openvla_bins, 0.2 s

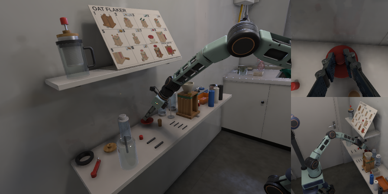R 9 122 923, -48 68 55, 45 -35 82, 22. Base. Camera 480, -11 -94 -33

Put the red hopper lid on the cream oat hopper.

140 101 115 130 127 132 30 128 128 128
